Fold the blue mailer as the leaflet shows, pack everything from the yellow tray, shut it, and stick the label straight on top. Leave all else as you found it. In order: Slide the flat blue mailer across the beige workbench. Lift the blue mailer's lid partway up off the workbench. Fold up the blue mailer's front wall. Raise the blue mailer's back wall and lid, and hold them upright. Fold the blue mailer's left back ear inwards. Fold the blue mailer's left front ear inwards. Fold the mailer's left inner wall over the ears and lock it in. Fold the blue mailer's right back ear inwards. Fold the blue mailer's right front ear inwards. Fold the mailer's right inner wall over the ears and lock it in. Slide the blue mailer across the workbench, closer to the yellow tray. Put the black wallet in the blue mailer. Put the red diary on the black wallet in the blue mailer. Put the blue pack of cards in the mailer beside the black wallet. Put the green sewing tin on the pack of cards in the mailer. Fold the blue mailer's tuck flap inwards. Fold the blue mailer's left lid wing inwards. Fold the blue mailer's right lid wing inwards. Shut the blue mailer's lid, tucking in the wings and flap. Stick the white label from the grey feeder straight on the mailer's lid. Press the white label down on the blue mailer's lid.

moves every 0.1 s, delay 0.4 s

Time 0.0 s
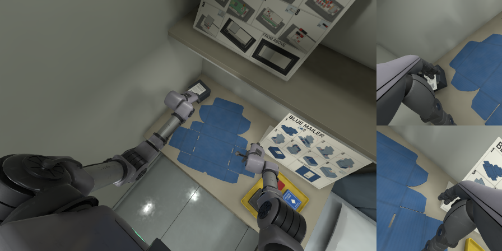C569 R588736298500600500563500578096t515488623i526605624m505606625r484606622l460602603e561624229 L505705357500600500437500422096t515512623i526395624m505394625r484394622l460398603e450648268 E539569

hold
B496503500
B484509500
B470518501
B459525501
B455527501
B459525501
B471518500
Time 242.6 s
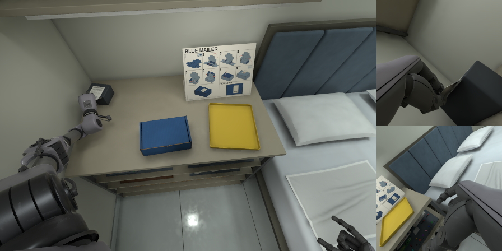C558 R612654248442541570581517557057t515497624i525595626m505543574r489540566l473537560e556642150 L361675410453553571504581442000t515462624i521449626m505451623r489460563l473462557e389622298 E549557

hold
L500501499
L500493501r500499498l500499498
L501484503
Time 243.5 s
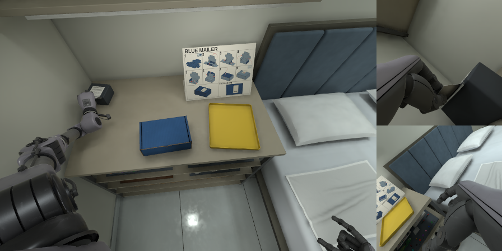C558 R612654248442541570581517557057t515497624i525595626m505543574r489540566l473537560e556642150 L361672410453553570504581442000t515462624i521451625m505451623r488458556l472461552e387619298 E549557

L511465500
L528473495500499501500
L546483491500498501500
L556489489500498501500
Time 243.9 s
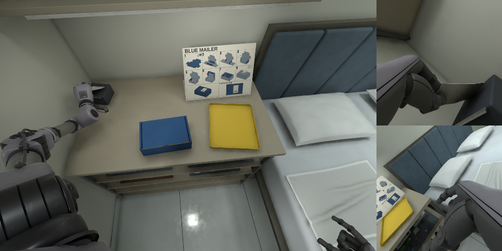C558 R612654248442541570580517557057t515497624i525595626m505543574r489540566l473537560e556642150 L362661414453553570504581442000t515462623i520452625m505451623r488457555l472460551e380610300 E549557

L557489488500498501500
L556489488500498501500
L555490486500498501500
L554492484500498501500
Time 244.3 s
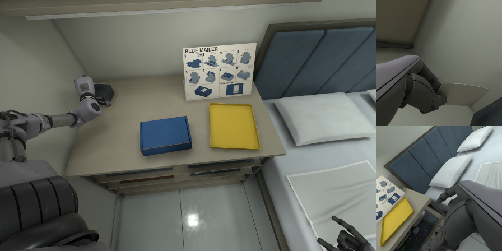C558 R612654248442541570580517557057t515497624i525595626m505543574r489540566l473537560e556642150 L372650412452553570504581441000t515462623i520452625m505451623r488457555l472460551e376593305 E549557

L556493481500498501500
L555495479500498501500i500502499m500504498
L554496477
L552497475500499501500
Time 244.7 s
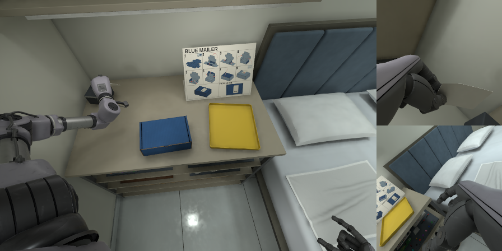C558 R612654248442541570581517557057t515497624i525595626m505543574r489540566l473537560e556642150 L392646408449553568505581441000t515462623i520452625m505451623r488457555l472460551e378599304 E549557

L551499474500499502500
L550500471500498502500
L549502469500498501500
L547503468500498501500
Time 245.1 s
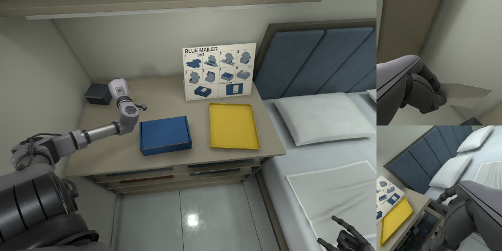C558 R612654248442541570581517557057t515497624i525595626m505543574r489540566l473537560e556642150 L417643398446552566506581441000t515462623i520452625m505451623r488457555l472460551e386620297 E549557

L546504466
L544505464500499501500
L543507462500498501500
L541509461500498501500
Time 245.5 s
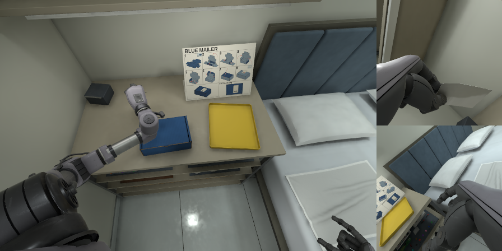C558 R612654248442541570581517557057t515497624i525595626m505543574r489540566l473537560e556642150 L438643387444551565506581441000t515462623i521452625m505451623r488457555l472460551e404639288 E549557

L539510460
L537511459500499501500t503488496m500505497
L536513459500498501500
L528519469
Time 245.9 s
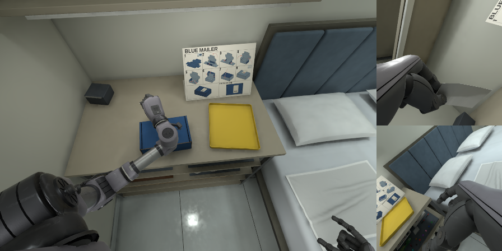C558 R612654248442541570581517557057t515497624i525595626m505543574r489540566l473537560e556642150 L456644372441551563506581441000t515462623i520452625m505451623r488457555l472460551e425651274 E549557

L518523481
L506517492
L501508497499500500500
hold
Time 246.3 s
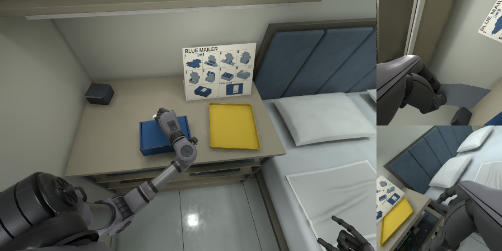C558 R612654248442541570581517557057t515497624i525595626m505543574r489540566l473537560e556642150 L472648355439550561507581441000t515462623i521452625m505451623r488457555l472460551e443655258 E549557

hold
L501501502499495502500
L502503503499490504500
L504506503499489504500
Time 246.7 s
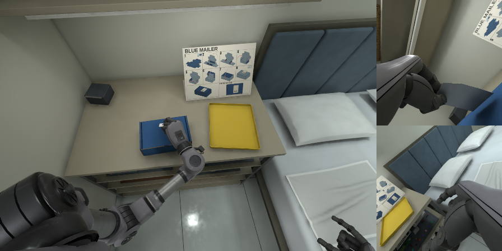C558 R612654248442541570581517557057t515497624i525595626m505543574r489540566l473537560e556642150 L477654350438550561507581441000t515462623i521452625m505451623r488457555l472460551e447655253 E549557

L503510502499492502500
L501516499499495501500
L500519496
L501519493499500500500
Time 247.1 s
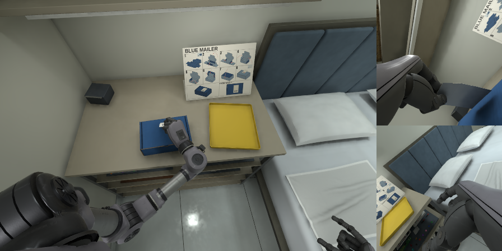C558 R612654248442541570581517557057t515497624i525595626m505543574r489540566l473537560e556642150 L477655350435549558508580441000t515462623i521452625m505451623r488457555l472460551e450655255 E549557

L502518491
L502518491498500499500
L501517492
L501515494498500499500
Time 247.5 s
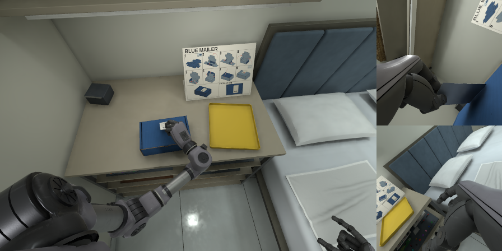C558 R612654248442541570581517557057t515497624i525595626m505543574r489540566l473537560e556642150 L478660350428547550511580441000t515462623i521452625m505451623r488457555l472460551e453654258 E549557

L500512495
L500507497
L500503499499500500500
hold
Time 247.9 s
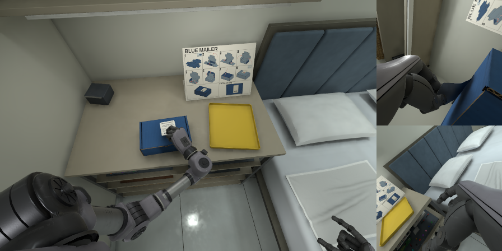C558 R612654248442541570581517557057t515497624i525595626m505543574r489540566l473537560e556642150 L479668346428549549512579440000t515462623i521452625m505451623r488457555l472460551e454654256 E549557

hold
L498500499500503500500
L496500498500506500500
L496500498500505500500
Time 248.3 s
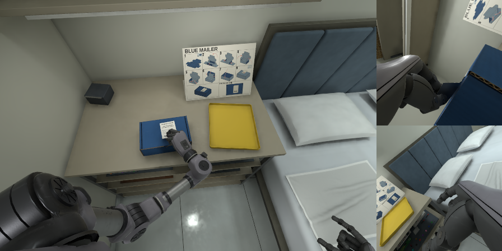C558 R612654248442541570581517557057t515497624i525595626m505543574r489540566l473537560e556642150 L479671345428550549512578438000t515462623i521451625m505451623r488457555l472460551e454654255 E549557

hold
hold
hold
L500500501494500499500t502491497i500499500m500504498
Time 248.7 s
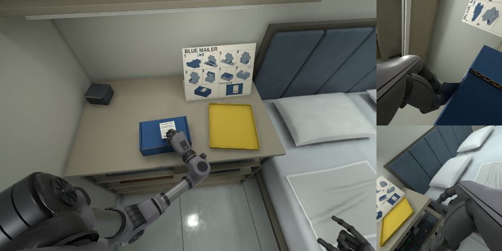C558 R612654248442541570581517557057t515497624i525595626m505543574r489540566l473537560e556642150 L478671345431550552510578438000t515462623i521451625m505451623r488457555l472460551e452655253 E549557

L500501502488500498500t501497499i500501500m500501499
L500500503485500498500t500501500i500499500m500499500
L500499503485500498500
L500498503486500496500t500501500i500499500m500499500
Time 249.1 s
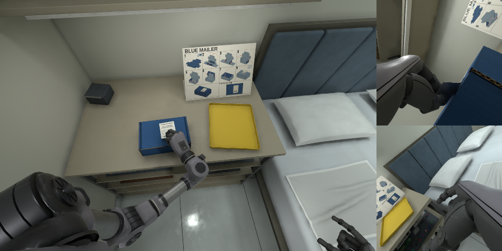C558 R612654248442541570581517557057t515497624i525595626m505543574r489540566l473537560e556642150 L478671345431550553509578438000t515462623i521451625m505451623r488457555l472460551e451655252 E549557

L499498503488500494500t500501500i500498501m500498500
L499499503489500493500t500502499i500495501m500496500
L499499503489500493500t500507500i501489501m500491501r500501503l500501502
L498499504489500492500t501512500i502484499m500488502r500501505l501502505
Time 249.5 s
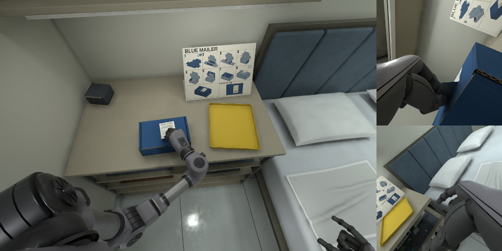C558 R612654248442541570581517557057t515497624i525595626m505543574r489540566l473537560e556642150 L478672345433559544510566426000t515463624i521451625m505451623r488457555l472460551e452655252 E549557

L498498504490500492500t501517500i502481499m500486502r500501505l501503506
L498499503490499492500t501518500i501485499m500487501r500501505l500502505
L498499502490499492500t500517500r500501505l500501504
L499500503490499491500t500514500r500501504
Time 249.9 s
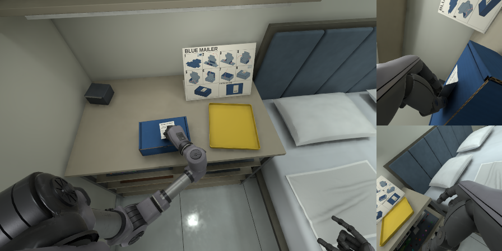C558 R612654248442541570581517557057t515497624i525595626m505543574r489540566l473537560e556642150 L477672346439573531516549414005t515467623i521448626m505446623r488457556l472460551e453655253 E549557

L498501503491499491500r500501503
L498501503492499491500r500501502
L498501502492499491500t501504501
L497501503491498489500t501501501
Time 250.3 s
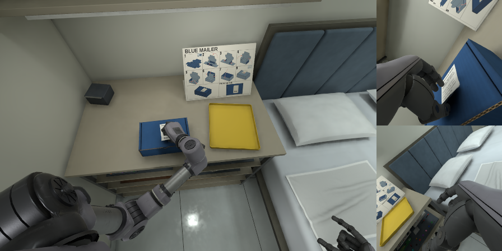C558 R612654248442541570581517557057t515497624i525595626m505543574r489540566l473537560e556642150 L477671347448583519521534409038t515482623i523429625m505430625r488458563l473463558e453655257 E549557

L495500505490497486500t501498501
L494500506491496484500t501496501
L494501505493496484500t501493501
L494502503495495484500t500492501
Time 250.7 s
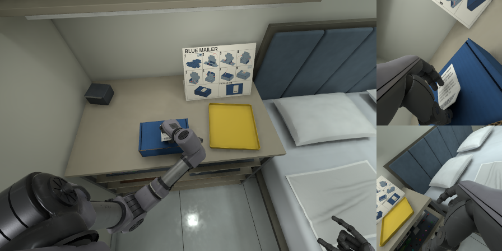C558 R612654248442541570581517557057t515497624i525595626m505543574r489540566l473537560e556642150 L477672348458590509525521406046t514490623i523428625m505429625r489460566l473463559e451655262 E549557

L495502502497495485500t500493500
L496501500499494486500t500493500i500501500m500501500
L495502499501494487500t500479497i499508499m500508498r500500498l500499499
L496502499501496491500t501467491i499515497m500515495r500500497l500500497
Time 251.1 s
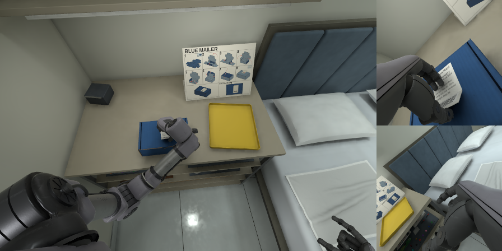C558 R612654248442541570581517557057t515497624i525595626m505543574r489540566l473537560e556642150 L476673349480598494533501405045t516489625i523428625m505429625r489460566l473463559e443654271 E549557

Lt502465488i499516495m500515494r500500497
Lt499509502i501493502m500492503r500500502l500500502
L501501500t497523506i501487503m500488504l500500503
Lt498510504i500502499m500501499r500500499l500500499
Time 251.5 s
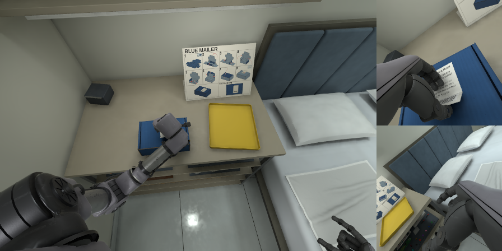C558 R612654248442541570580517557057t515497624i525595626m505543574r489540566l473537560e556642150 L475673349500600492539492408036t516481625i523430625m505431624r489460566l473463559e432652274 E549557

Lt495524503r500500498l500500498
Lt496517500i499510497m500509497
Lt496523500
Lt496526498
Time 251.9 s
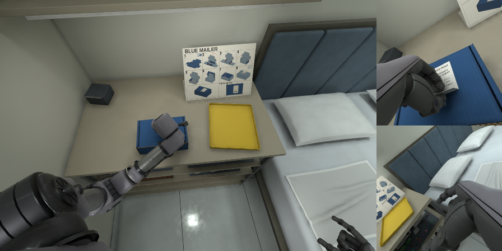C558 R612654248442541570581517557057t515497624i525595626m505543574r489540566l473537560e556642150 L474673349504600492540491409019t515466622i522433625m505432625r489460566l473463559e429652275 E549557

Lt497523498
Lt497520496
Lt498519493
Lt499510496
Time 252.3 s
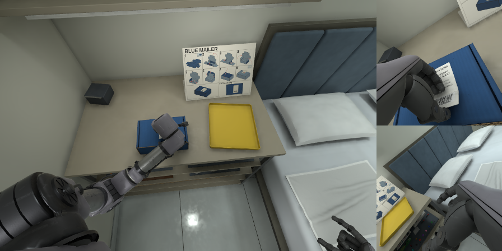C558 R612654248442541570581517557057t515497624i525595626m505543574r489540566l473537560e556642150 L475673349504600492540491409033t511489624i521443621m505440621r489460564l473463557e430652275 E549557

Lt500501500
Lt501493503
Lt501492504
Lt501494502
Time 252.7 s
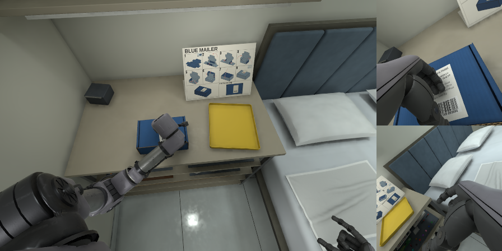C558 R612654248442541570581517557057t515497624i525595626m505543574r489540566l473537560e556642150 L475673349504600492540491409056t507513622i521443621m505440621r489460564l473463557e430652275 E549557

L500498500
L499490503501500501500
L499483508503501501500
L497487520506503502500
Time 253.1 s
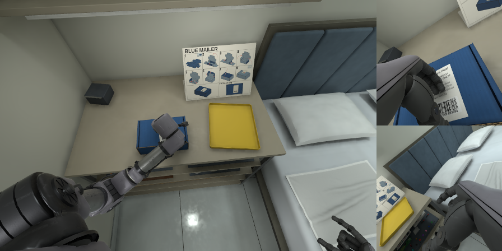C558 R612654248442541570581517557057t515497624i525595626m505543574r489540566l473537560e556642150 L475673349504600492540491409059t507515621i521443621m505440621r489460564l473463557e430652275 E549557

L496496527508504503500
L496506522506503503500
L499512510
L500515502t500500501
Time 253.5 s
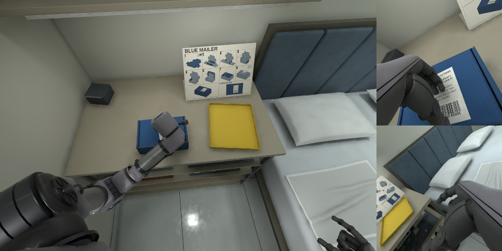C558 R612654248442541570581517557057t515497624i525595626m505543574r489540566l473537560e556642150 L474670351503600494540493408055t508511622i521443621m505440621r489460564l473463557e430652277 E549557

L500514499501500500500
L500508499
hold
hold
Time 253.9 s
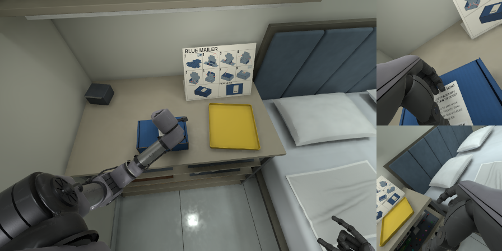C558 R612654248442541570581517557057t515497624i525595626m505543574r489540566l473537560e556642150 L473670359500600501536501407055t508512622i521443621m505440621r489460564l473463557e428650280 E549557

L500489500
L499476499500500501500
L493469496500501506500
L486472491501501511500
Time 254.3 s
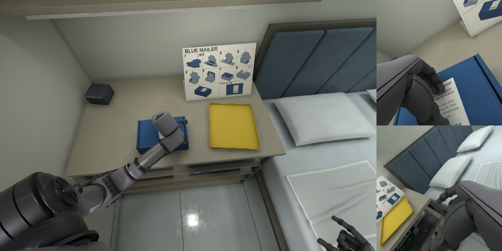C558 R612654248442541570581517557057t515497624i525595626m505543574r489540566l473537560e556642150 L473674359499600502536502407055t508512622i521443621m505440621r489460564l473463557e428651278 E549557

L481479487501501514500
L479485485501501516500
L478488485502501518500
L478488485502501518500
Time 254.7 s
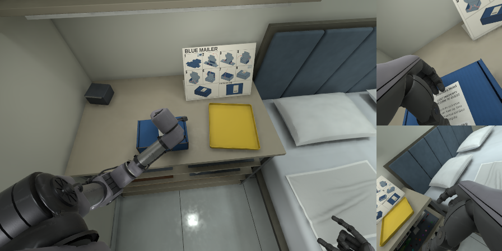C558 R612654248442541570581517557057t515497624i525595626m505543574r489540566l473537560e556642150 L472667358497600502535503407055t508511622i521443621m505440621r489460564l473463557e429650280 E549557

L477488484502501518500
L477488485501501517500
L479490487501500516500
L483492489501500513500
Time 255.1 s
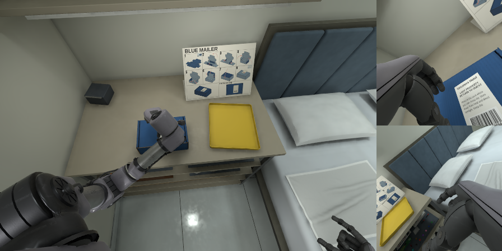C558 R612654248442541570581517557057t515497624i525595626m505543574r489540566l473537560e556642150 L463659353475597505532513406055t508511622i521443621m505440621r489460564l473463557e430651277 E549557

L490496493501500508500
L496498497
hold
hold
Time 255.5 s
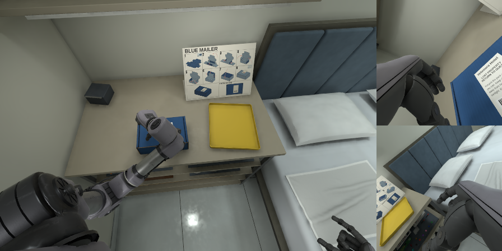C558 R612654248442541570580517557057t515497624i525595626m505543574r489540566l473537560e556642150 L453654347453588507527522406055t508511622i521443621m505440621r489460564l473463557e428653272 E549557

L507505504499500495500
L514510509498499489500
L519513512498499484500
L521513513498498483500
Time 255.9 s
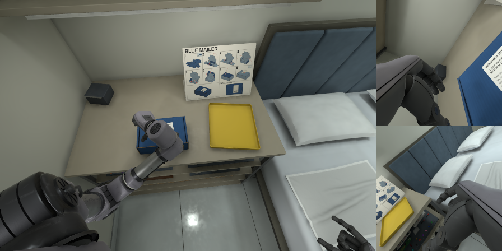C558 R612654248442541570581517557057t515497624i525595626m505543574r489540566l473537560e556642150 L450652345447584508525525406055t508511622i521443621m505440621r489460564l473463557e427653270 E549557

L521514512498498483500
L521514513498499483500
L521515513498499483500
L521515513498499482500
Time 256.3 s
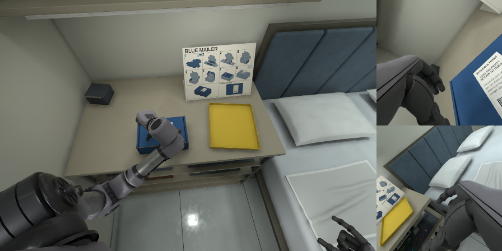C558 R612654248442541570581517557057t515497624i525595626m505543574r489540566l473537560e556642150 L455656348458591506529519406055t508511622i521443621m505440621r489460564l473463557e429652272 E549557

L520515512498498483500
L519516511498499484500
L512518507498499489500
L506520503
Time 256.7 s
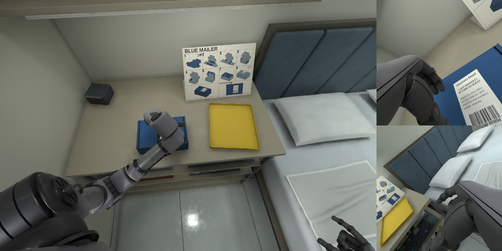C558 R612654248442541570581517557057t515497624i525595626m505543574r489540566l473537560e556642150 L464662353481598502534509407055t508511622i521443621m505440621r489460564l473463557e429651277 E549557

L501518501500500498500
L501512500
L499506500
hold
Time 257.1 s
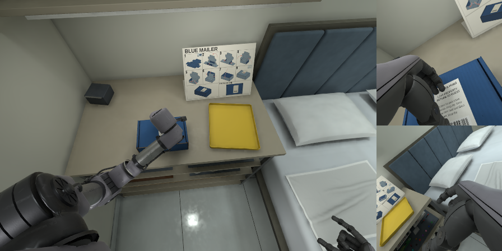C558 R612654248442541570581517557057t515497624i525595626m505543574r489540566l473537560e556642150 L472668357500600499537499407055t508511622i521443621m505440621r489460564l473463557e427650280 E549557

Lm500499500
hold
hold
L499501502500502501500
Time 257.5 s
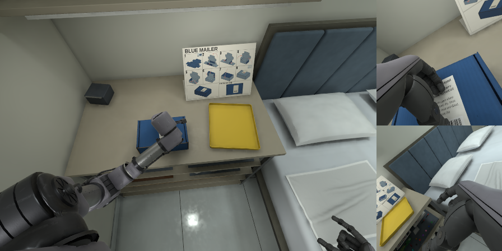C558 R612654248442541570581517557057t515497624i525595626m505543574r489540566l473537560e556642150 L473674358503600499537498407054t508511622i521444621m505441621r489460564l473463557e426650278 E549557

L499501504500504501500
L498501506500505500500
L498501507500506500500
L498501508500506500500i500497501
L498501507500505500500
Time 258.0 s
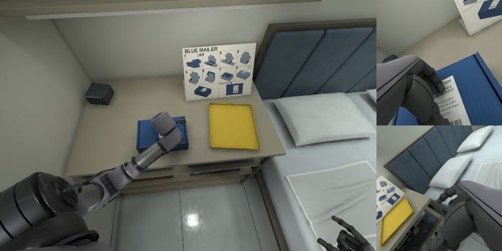C558 R612654248442541570581517557057t515497624i525595626m505543574r489540566l473537560e556642150 L473674358503600499536498407054t508511622i521445621m505441621r489460564l473463557e425650279 E549557

Lm500499501
hold
hold
L500502500
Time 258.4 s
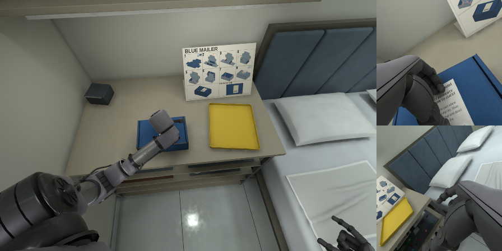C558 R612654248442541570581517557057t515497624i525595626m505543574r489540566l473537560e556642150 L472674361503600499528498404053t508511622i521446620m505441620r489460564l473463557e422649281 E549557

L500503500500501500500
L500503500499502500500
L500503500499503500500
L501503500500505500500
L502503500500506500500
L502503500500507500500
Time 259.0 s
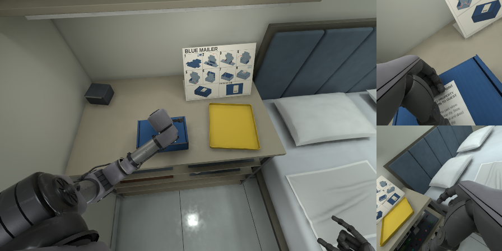C558 R612654248442541570581517557057t515497624i525595626m505543574r489540566l473537560e556642150 L472674362503600499527499404053t508511622i521445620m505442620r489460564l473463557e421648282 E549557

L502503500499506500500
L502503500499504500500
L501503500500502500500
hold
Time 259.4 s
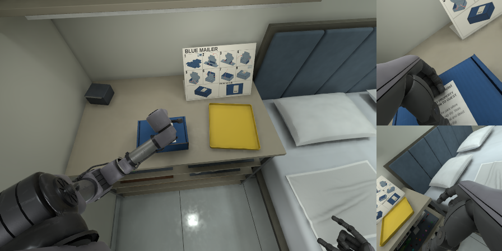C558 R612654248442541570581517557057t515497624i525595626m505543574r489540566l473537560e556642150 L472675362503600499522499402052t508511622i521446620m505443620r489460564l473463557e419647282 E549557

Lm500497502
L500502499
L500498499
L500493497499499500500
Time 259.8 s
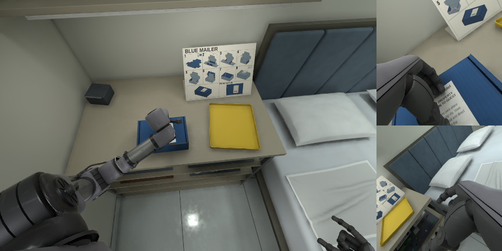C558 R612654248442541570581517557057t515497624i525595626m505543574r489540566l473537560e556642150 L473675362503600499515498401052t508511622i521446620m505443620r489460564l473463557e417647283 E549557

L501489493500496500500i500499501m500499501
L503489488500494500500
L504496484500493500500
L504502483500492500500
L502508488500494501500
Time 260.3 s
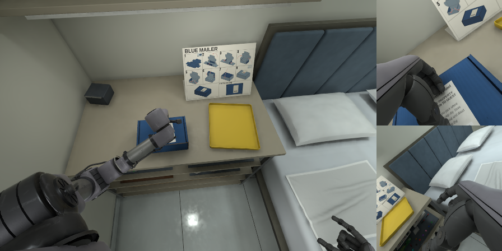C558 R612654248442541570581517557057t515497624i525595626m505543574r489540566l473537560e556642150 L473674362503600498515498401055t508511622i521443621m505440622r489460564l473463557e417646283 E549557

L501510494
L500510498
L500507500
L500505500
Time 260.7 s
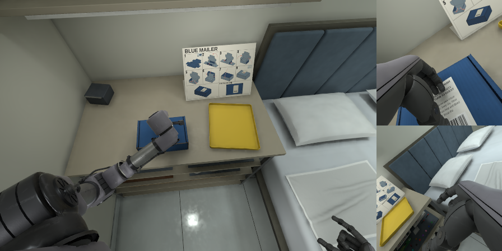C558 R612654248442541570581517557057t515497624i525595626m505543574r489540566l473537560e556642150 L474671356504600499525498403054t508511622i521443621m505441622r489460564l473463557e422650278 E549557

Lm500499500
Li500498501
hold
L500501499
